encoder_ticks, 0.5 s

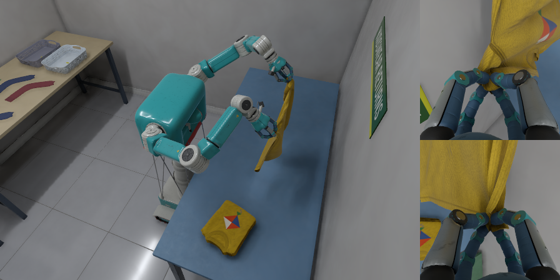R joints 101 47 -51 86 74 -91 101, 577 -130 496, 65 15 -75, 61 -70 38, 4, tips 0 -9 120, 9 0 119, 0 9 120, -8 0 119. L joints 114 55 -64 82 -100 91 -84, 572 191 561, 70 0 -72, -51 -70 -50, 5, tips 0 9 120, 9 0 120, 0 -9 119, -8 0 120. Torso joints 467. Base. Camera 658 -967 1383, -27 60 -75, 93 37 -4
3201,2583,1463,3024,2894,1013,3194,4,0,-9,120,9,0,119,0,9,120,-8,0,119,3348,2671,1325,2981,911,3087,1096,5,0,9,120,9,0,120,0,-9,119,-8,0,120,467,0,0,2048

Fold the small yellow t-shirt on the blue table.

3171,2562,1436,2974,2773,1140,3153,0,0,13,103,-22,0,92,0,-23,91,22,0,91,3298,2660,1303,2951,803,2957,1083,0,0,-13,102,-23,0,90,0,23,91,24,0,90,468,0,0,2048
